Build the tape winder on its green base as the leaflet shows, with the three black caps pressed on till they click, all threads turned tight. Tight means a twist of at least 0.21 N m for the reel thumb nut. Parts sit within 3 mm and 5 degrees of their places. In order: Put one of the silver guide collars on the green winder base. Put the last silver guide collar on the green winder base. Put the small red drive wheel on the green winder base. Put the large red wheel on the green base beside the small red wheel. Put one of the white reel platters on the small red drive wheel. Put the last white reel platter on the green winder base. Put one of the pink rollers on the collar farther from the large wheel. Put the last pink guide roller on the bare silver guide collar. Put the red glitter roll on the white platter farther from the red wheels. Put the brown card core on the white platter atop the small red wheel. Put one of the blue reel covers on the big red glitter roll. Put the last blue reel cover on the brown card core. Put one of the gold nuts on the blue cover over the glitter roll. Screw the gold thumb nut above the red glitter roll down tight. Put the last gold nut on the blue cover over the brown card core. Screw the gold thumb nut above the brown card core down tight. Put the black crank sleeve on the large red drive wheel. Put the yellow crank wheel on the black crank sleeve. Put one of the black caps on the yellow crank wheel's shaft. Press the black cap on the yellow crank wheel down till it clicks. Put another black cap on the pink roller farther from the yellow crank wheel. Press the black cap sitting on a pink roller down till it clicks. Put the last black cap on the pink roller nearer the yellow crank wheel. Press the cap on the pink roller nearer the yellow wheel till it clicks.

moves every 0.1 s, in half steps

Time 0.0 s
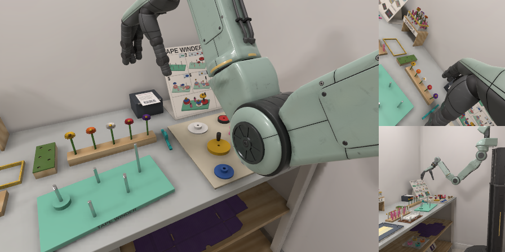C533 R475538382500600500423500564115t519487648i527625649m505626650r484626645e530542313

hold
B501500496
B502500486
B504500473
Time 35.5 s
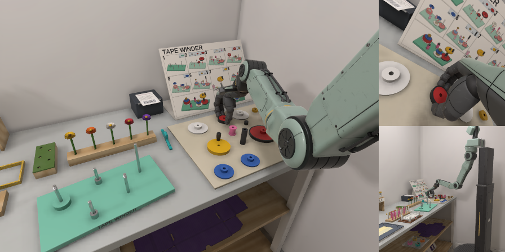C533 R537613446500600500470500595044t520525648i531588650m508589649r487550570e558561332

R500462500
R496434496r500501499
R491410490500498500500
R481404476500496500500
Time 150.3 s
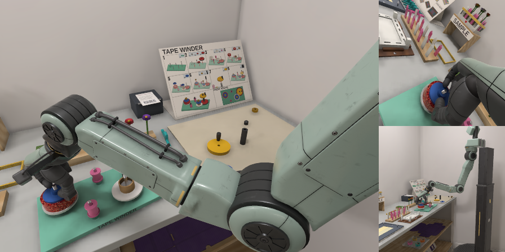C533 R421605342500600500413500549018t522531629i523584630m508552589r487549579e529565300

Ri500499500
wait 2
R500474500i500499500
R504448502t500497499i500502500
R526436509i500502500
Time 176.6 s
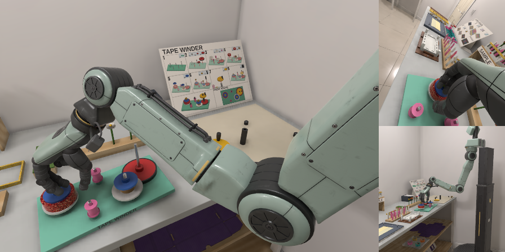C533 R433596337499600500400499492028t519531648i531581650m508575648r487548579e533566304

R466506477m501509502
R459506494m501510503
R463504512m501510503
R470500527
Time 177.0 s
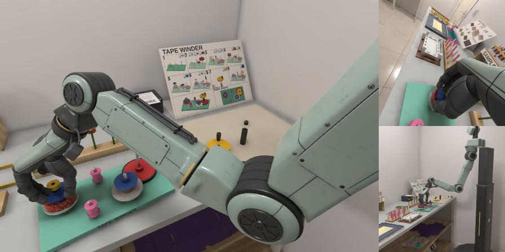C533 R425597334500600500400500491033t519531648i531581650m509585650r487548579e528564304

R484498536
R494498538m499498499
R497500538m499496499
R497500538m499495499
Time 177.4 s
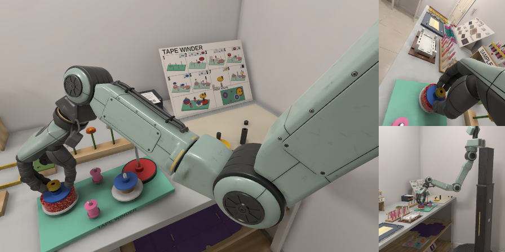C533 R423597342500600499400500491034t519531648i531584650m508585650r487548579e525562309

R506500537
R521500535i499496500
R533500522
R541500506i499494499
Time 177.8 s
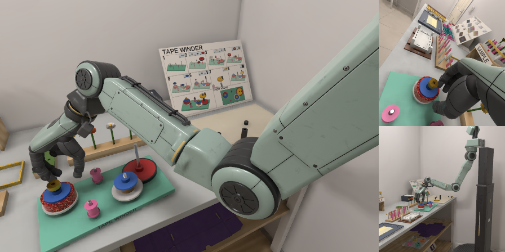C533 R426597349500600500400500491033t519531648i531583651m508582650r487548579e526562311

R537500488i500495499
R528500475
R516502464
R506502462i500501500
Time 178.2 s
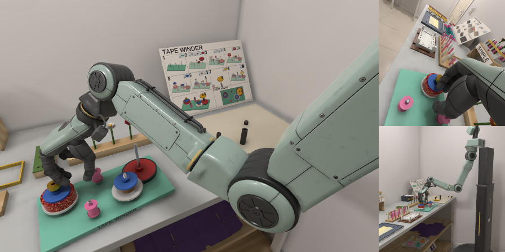C533 R432596345499600500400499491030t519531648i530577649m508582650r487548579e531564307

R502502460i501503500
R501502459i500503500
R494504457
R481506461m502507502
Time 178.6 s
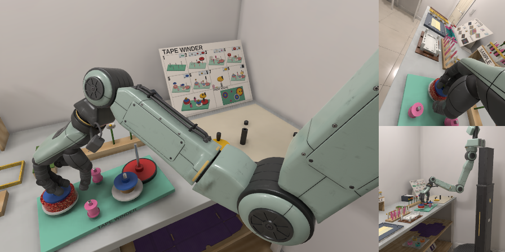C533 R433596337499600500400499492028t519531648i530581649m507575648r487548579e533566304

R465506475m502509503
R459506494m502510503
R463504512m501509503
R472500525
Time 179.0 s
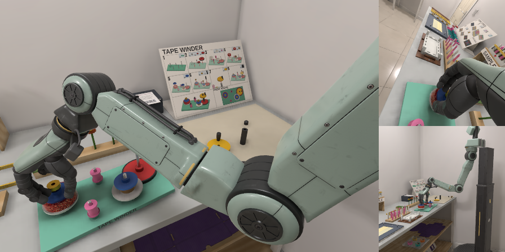C533 R426597334500600500400500491032t519531648i530581649m510583650r487548579e528564304

R484498533m499502501
R494498538m499499500
R497498538m499496499
R497498538m499495498
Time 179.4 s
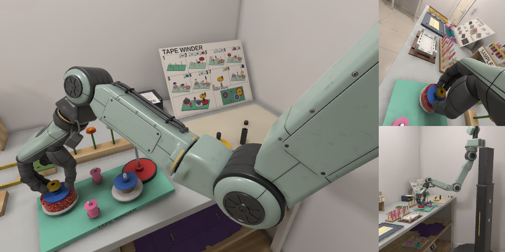C533 R423597342500600499400500491035t519531648i531584650m509586651r487548579e525562309

R506500537i500498500
R522502534i500496500
R533500522i499495500m500499500
R539500508i499494499
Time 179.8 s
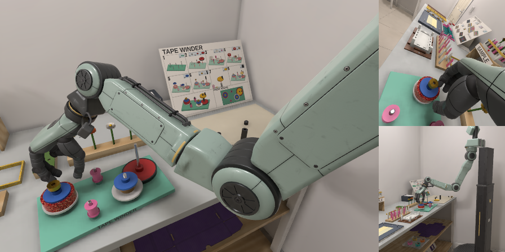C533 R426597349500600500400500491034t519531648i531585651m508582650r487548579e526562311

R539500489i499493499
R533500473
R518502463
R505502461i501501500
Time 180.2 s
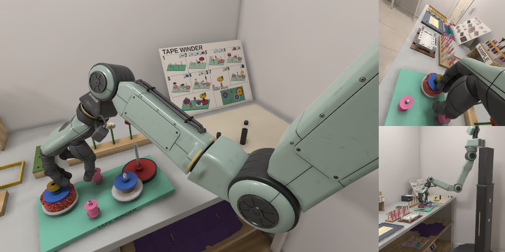C533 R432597345500600500400500491030t519531648i530578650m508582650r487548579e531565307

R502502460i501503500
R504504459i501503500
R494504457i500502500
R479506462m502507502
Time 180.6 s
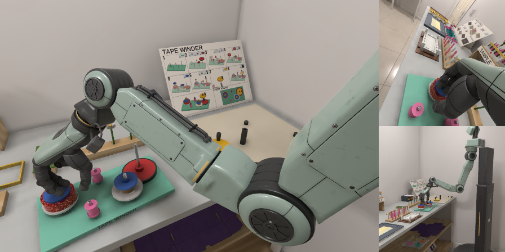C533 R433596338499600500400499492028t519531648i531581650m507576648r487548579e534566303

R467506476m501509503
R461506492m501510503
R463504512m500510503
R469500525m500506502
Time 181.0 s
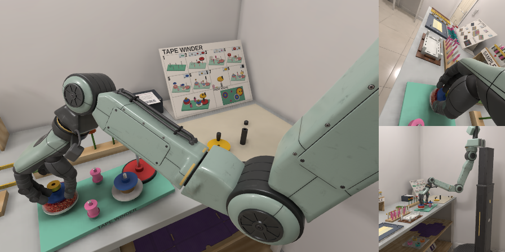C533 R426597334500600500400500491033t519531648i531581650m509584650r487548579e529564304

R484498536
R495498537m500499500
R500500521m499496499
Rm499495498
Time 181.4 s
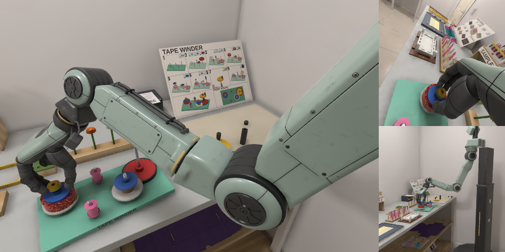C533 R423597341500600499400500491034t519531648i531583650m509586651r487548579e525562308

R500500503
Rm500497499
R501500504
R499498517i499498500
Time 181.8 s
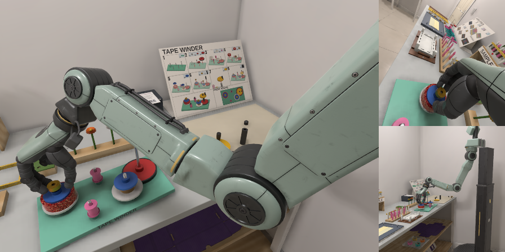C533 R423597341500600500400500491033t519531648i531583650m508583650r487548579e525562308

R498498531m500498500
R508500536i499496500m500499500
R521500535
R533500522i499494499m500501500
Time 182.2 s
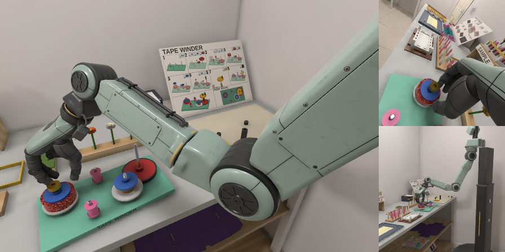C533 R424597348500600500400500491033t519531648i531585651m508581650r487548579e525561311

R538500506i500493498
R536500489
R530500476
R516502467i500501500
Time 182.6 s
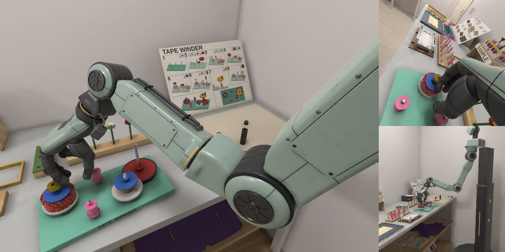C533 R432597347500600500400500491030t519531648i530578649m508582650r487548579e530564308

R505502463i500502501
R503500462i500503501
R504502459i501504501
R492504459
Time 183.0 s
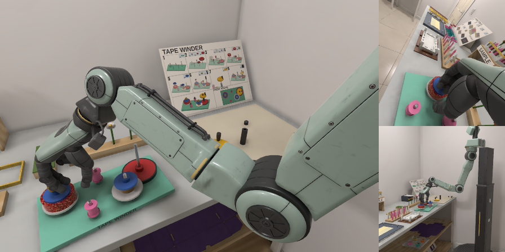C533 R433596339499600500400499492029t519531648i531581650m507577648r487548579e533566304

R479506462i500501500m502505502
R466506477m502508503
R459506494m501509503
R463504512m500509503
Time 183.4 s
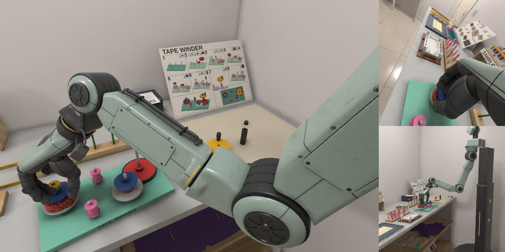C533 R429597334500600500400500491030t519531648i531582650m509579649r487548579e530565303

R469500525
R482498537
R494498541
R497500538m499497499
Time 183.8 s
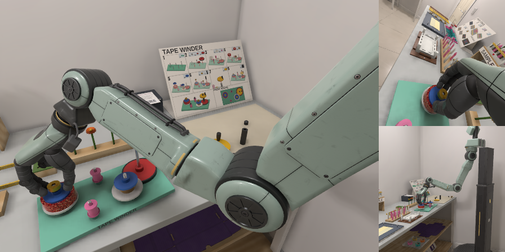C533 R423597340500600500400500491034t519531648i531582650m509587651r487548579e525562308

R497500538m499496499
R508500539m500496499
R521500535i499496499
R533500522i499495499
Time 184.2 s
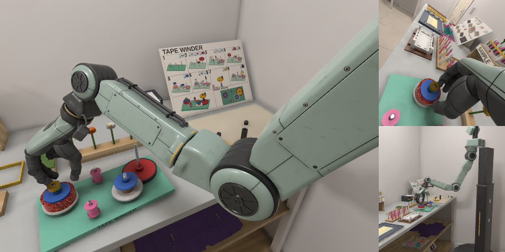C533 R424597348500600500400500491034t519531648i531586650m508582650r487548579e525561311

R539500508i499494499
R537500488i500495500
R528500475
R516502467i501500500
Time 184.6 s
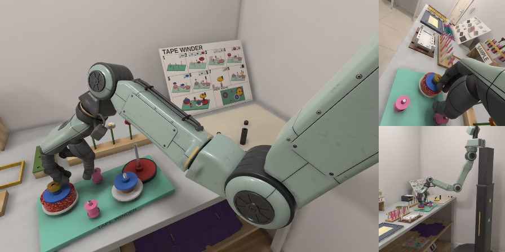C533 R431597348499600500400499491030t519531648i530579650m508582650r487548579e530564308

R505502463i501502500
R502502460i501502500
R502502458i500503500
R494504457m501504501
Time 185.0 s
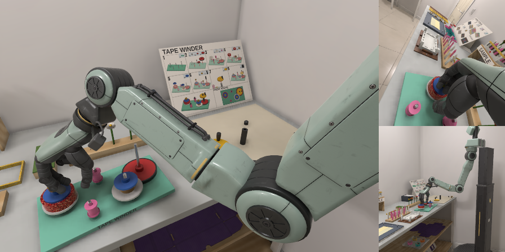C533 R433597339499600500400499492028t519531648i531580650m507577648r487548579e533566304

R479506462i500501500m501507502
R466506477m501508502
R461506495m501509503
R461504513
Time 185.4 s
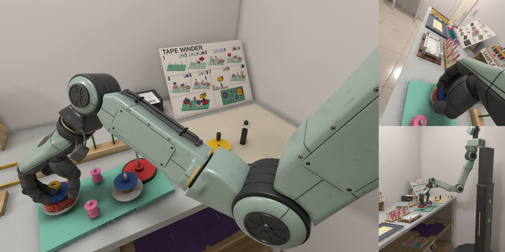C533 R427597333500600500400500491031t519531648i531581650m509582650r487548579e530565303

R470500527m500505501
R484498536m499503501
R495498539m499500500
R497498538m499498500
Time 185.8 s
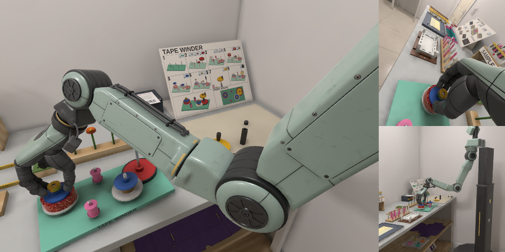C533 R423598340500600500400500491034t519531648i531581650m508587651r487548579e525562307

R497500538m500496499
R505500539i499498500m500496499
R521500535i498496500
R533500522i499495499
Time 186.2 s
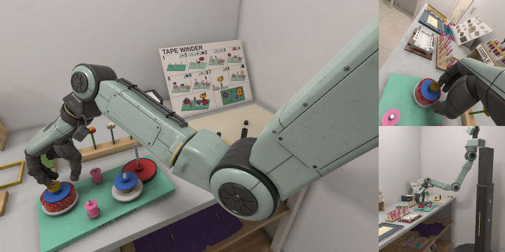C533 R424597348500600500400500491034t519531648i531586651m508583650r487548579e525561311

R539500508i499494499
R536500489i500496499
R530500473
R517500466
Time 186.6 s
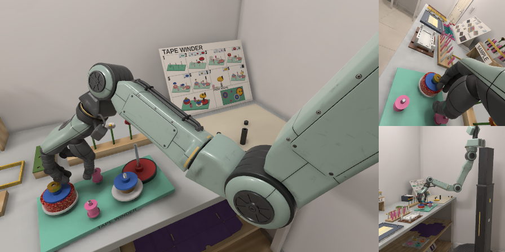C533 R431597348499600500400499492031t519531648i530579649m508582650r487548579e530564308

R506502462i501501501
R505500461i501503501
R505502458
R492504456
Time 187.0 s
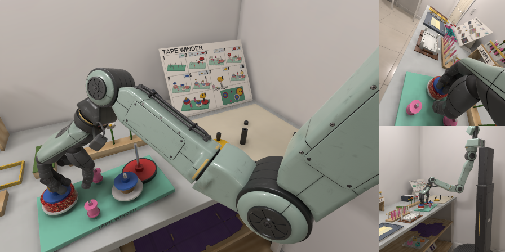C533 R434597339499600500400499492029t519531648i531581650m507578649r487548579e534566304

R478506461
R465506475m501506502
R456504493m501507502
R460500515m501506502
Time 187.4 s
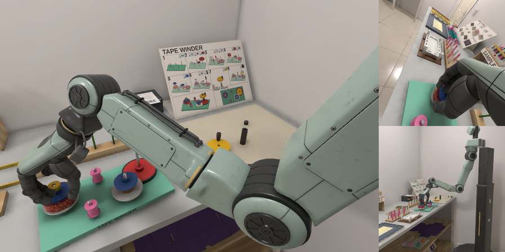C533 R429597333500600500400500491031t519531648i531581650m508581650r487548579e530565303

R472498528m500503501
R485498535m500501500
R497498535m499499499
R500500521m499498499
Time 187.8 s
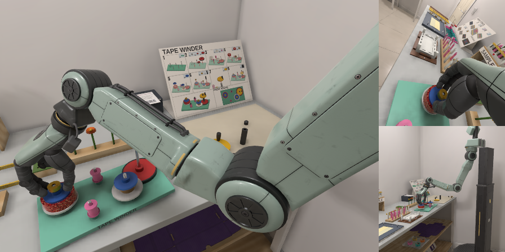C533 R423597340500600500400500491034t519531648i531581650m509586651r487548579e525562307

Rm499497499
R501500501m500497499
hold
R501500504i499499500m500497500
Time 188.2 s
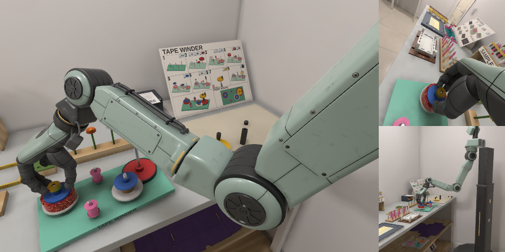C533 R423597341500600500400500491033t519531648i531582650m508584650r487548579e525562308

R498500518i499499499
R498500531
R508500539
R521500535i499496499
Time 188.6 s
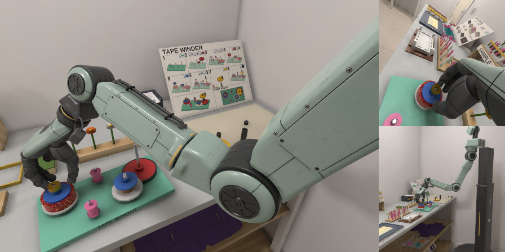C533 R423598346500600500400500491034t519531648i531586650m508581650r487548579e524561310

R533500522i499494499
R539500505i499495500m500501500
R536500489i500496500
R528498477i500499500
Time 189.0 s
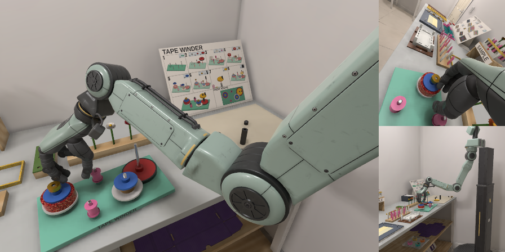C533 R431597348499600500400499491031t519531648i530579650m508582650r487548579e529563309

R516500467i501501500
R505500463i501502500
R505502461i501502501
R505502458i501503501
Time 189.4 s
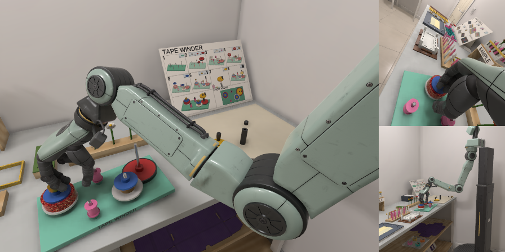C533 R433597341499600500400499492030t519531648i531581650m507580649r487548579e533565305

R495504456i500501500
R478506461
R463506477m501505502
R456504493m501506502
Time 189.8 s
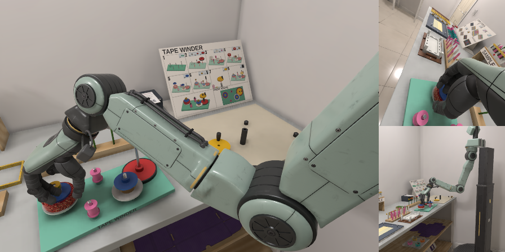C533 R431597334500600500400500492030t519531648i531581650m508579649r487548579e532566303

R461500513m501506501
R472500528
R485498537
R495498539m499499500
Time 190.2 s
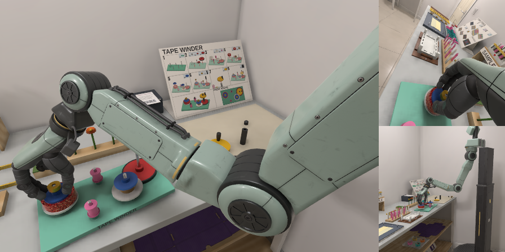C533 R423598338500600500400500491034t519531648i531581650m509586650r487548579e526563307

R498500540
R499500538m499497499
R508500536
R521500532i499495500m500498500
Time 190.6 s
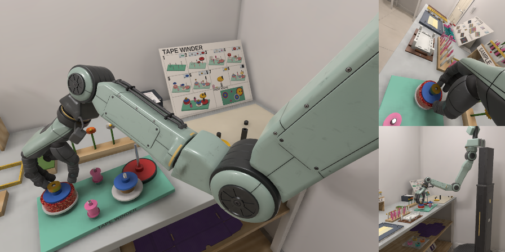C533 R423598346500600500400500491034t519531648i531585650m508583650r487548579e524561310

R531498520i499495499
R541500506i499494499
R537500488i500495499
R530500473
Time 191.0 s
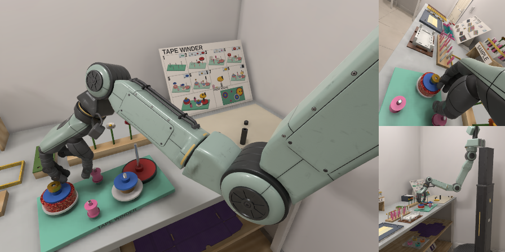C533 R430597349499600500400499492031t519531648i530580650m508582650r487548579e529563309

R517502466
R505500463i500501500r500500501
R504500459i500503501
R505502458
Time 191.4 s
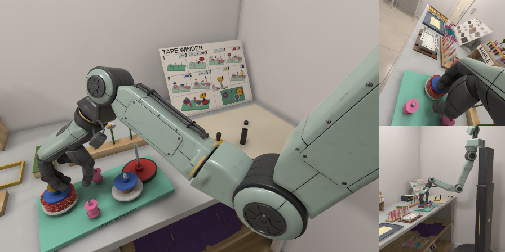C533 R433597342499600500400499492030t519531648i530579650m507580649r487548580e533565305

R495504456i500502500
R480506459m501505502
R463504477m501506502
R458504495m501506501
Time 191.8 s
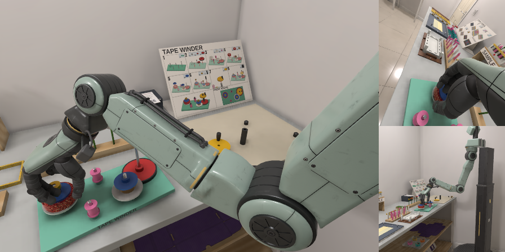C533 R430597333500600500400500491031t519531648i530582650m508581650r487548580e532566303

R462500515
R472500528
R485498535m499499500
R497498538
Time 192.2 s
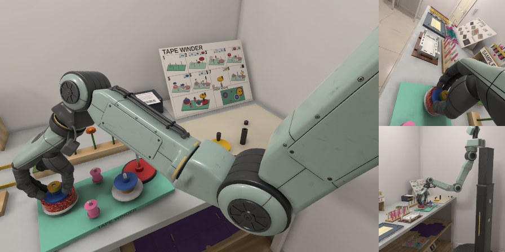C533 R423598337500600500400500491034t519531648i530582650m509585650r487548580e526563307

R499500538m499496499
R498500540
R506500537i500497500
R521500532
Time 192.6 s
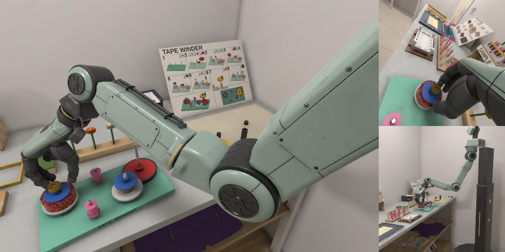C533 R423598346500600500400500491034t519531648i531585650m508582650r487548580e524561310

R531498520i500495499
R539500505i499494499
R537500488i499495499
R531500475
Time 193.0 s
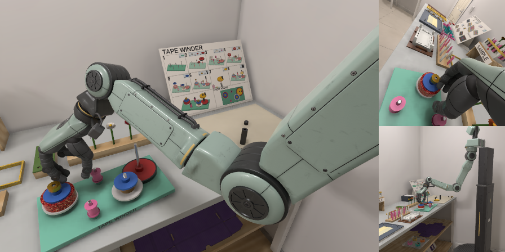C533 R430597349499600500400499492031t519531648i530580650m508582650r487548580e529563310

R517502466
R505500461i501501500
R504500459i501503500
R505502458
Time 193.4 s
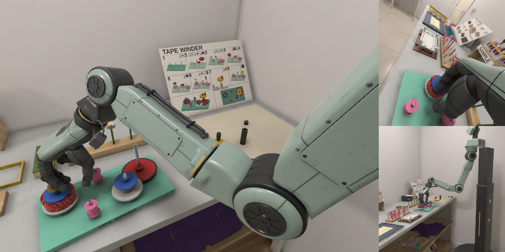C533 R433597342499600500400499492030t519531648i530579649m507580649r487548580e533565305

R495504456
R480506459m501505502
R465504475i500501501m501506503
R458504495m501506503
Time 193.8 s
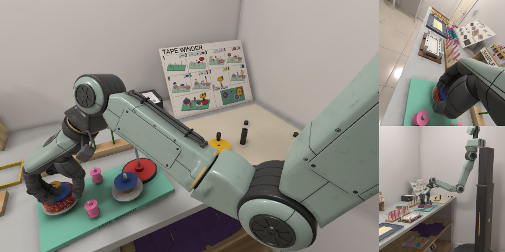C533 R430597333500600500400500491031t519531648i531582650m508580650r487548580e532566303

R462500515
R472500528
R485498535m500501500
R497498535m500499499
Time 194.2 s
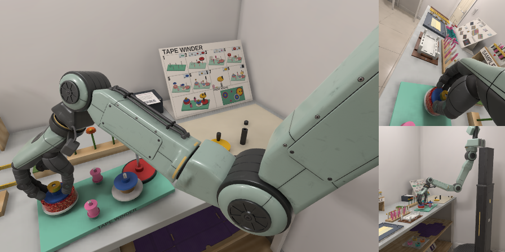C533 R423598337500600500400500491034t519531648i531582650m509585652r487548580e526563307

R502500523m499497498
Rm499497498
Rm499497499
Ri500498499
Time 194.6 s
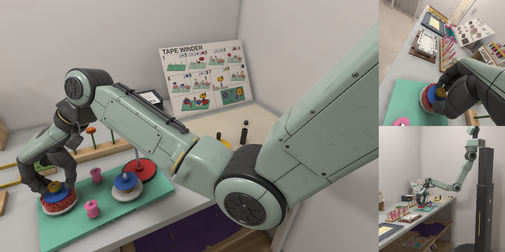C533 R423598341500600500400500491034t519531648i531583651m508584650r487548580e525562308

R499500501m500497499
R494502500i499498499m500497499
R489502499m500497499
hold
